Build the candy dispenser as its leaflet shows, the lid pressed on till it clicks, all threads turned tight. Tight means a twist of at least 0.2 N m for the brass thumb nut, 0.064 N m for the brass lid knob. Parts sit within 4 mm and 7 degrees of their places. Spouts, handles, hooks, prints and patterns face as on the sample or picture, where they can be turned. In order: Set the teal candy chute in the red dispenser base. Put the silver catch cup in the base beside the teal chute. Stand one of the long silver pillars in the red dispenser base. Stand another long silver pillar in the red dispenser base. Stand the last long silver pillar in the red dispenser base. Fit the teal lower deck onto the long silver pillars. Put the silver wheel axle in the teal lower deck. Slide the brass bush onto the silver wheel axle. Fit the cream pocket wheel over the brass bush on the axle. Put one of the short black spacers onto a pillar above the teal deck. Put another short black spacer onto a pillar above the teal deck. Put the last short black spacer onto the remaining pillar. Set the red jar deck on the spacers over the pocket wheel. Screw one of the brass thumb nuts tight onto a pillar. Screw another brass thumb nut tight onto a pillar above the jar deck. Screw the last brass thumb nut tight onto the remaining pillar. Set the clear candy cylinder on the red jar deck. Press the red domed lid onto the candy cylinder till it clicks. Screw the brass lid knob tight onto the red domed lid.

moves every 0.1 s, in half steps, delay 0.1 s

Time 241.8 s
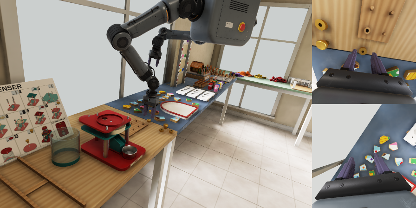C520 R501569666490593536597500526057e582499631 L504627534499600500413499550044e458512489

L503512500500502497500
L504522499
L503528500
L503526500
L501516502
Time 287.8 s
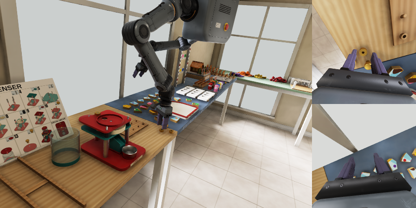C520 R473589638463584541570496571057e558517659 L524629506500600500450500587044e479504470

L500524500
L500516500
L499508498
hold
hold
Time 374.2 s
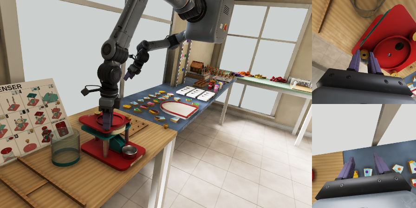C520 R458589608454584530549496587057e535517650 L462596428501600500514500599026e487457450

L495500496498606501500
L496500498500606500500
L496500498500606500500
L494500499498606501500
L494500499500602500510
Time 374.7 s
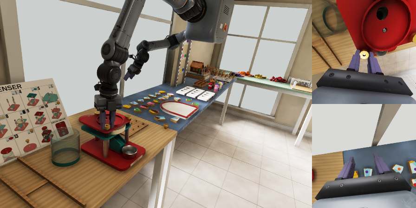C520 R458589608454584530549496587057e535517650 L461596427500600499591500541026e484457453

L494500499500588500509e481504515
L496500501500568500500
L497500500500538500500
hold
hold
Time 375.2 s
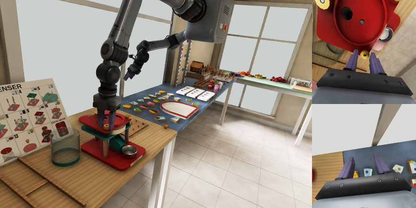C520 R457589608454584530549496587057e535517650 L460596427500600500596500472035e480457456

L500500500
hold
hold
L500500500500472500500
L501500502498440501500
L501500502498416501500
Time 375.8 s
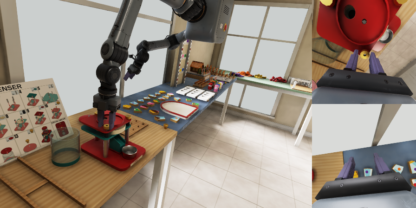C520 R458589608454584530549496587057e535517650 L460596427499600500599500486035e480457455

L501500502500398500500
L501500502500390500500
L501500502500390500500
L501500502501390502500
L500500500501390502500
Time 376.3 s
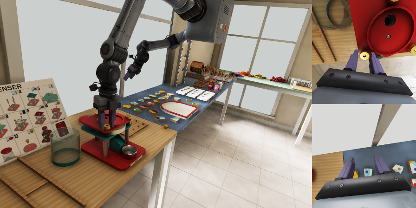C520 R458589608454584530549496587057e535517650 L461596428500600499567501575035e484457452

L500500500500390500500
L501500502500388500500
L501500502500388500500
L502500499500390500500
L500500500500390500500
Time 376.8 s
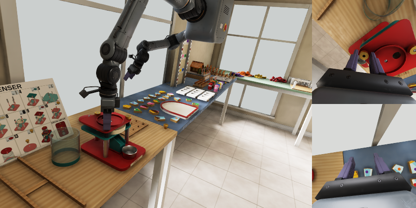C520 R458589608454584530549496587057e535517650 L461596428500600500468500595035e488457449

L500500500500388500500
L500500500500388500500
L500500500500388500500
L500500500498390501500
L500500500498390501500
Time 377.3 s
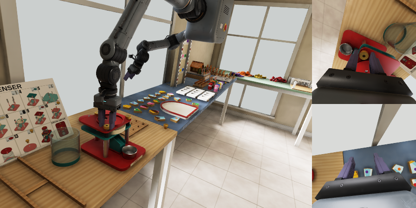C520 R458589608454584530549496587057e535517650 L461596428500600500402500518035e490458448

L500500500500388500500
L500500500500388500500
L500500500500390500500
L500500500501390502500
L500500500501388502500
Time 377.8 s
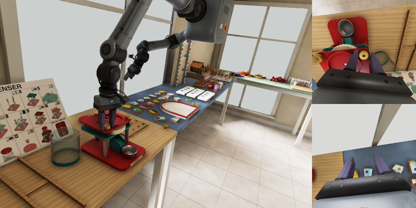C520 R458589608454584530549496587057e535517650 L461596428500600500435500424035e492458446

L500500500500388500500
L500500500500390500500
L500500500500392500477
L500500500500408500500
L500500500500428500500
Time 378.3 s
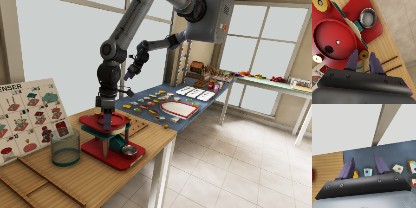C520 R458589608454584530549496587057e535517650 L461596428499600500532500405035e493459446

L500500500500460500500
hold
hold
L499500498501500502500
hold
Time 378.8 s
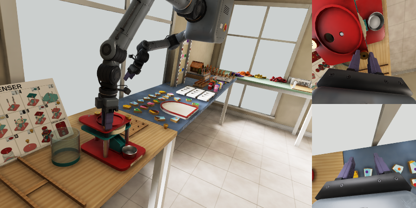C520 R458589608454584530549496587057e535517650 L461596428499600500555500416026e494459445

hold
L499500498500528500500
L499500498500558500500
L499500498500584500500
L499500498500602500500
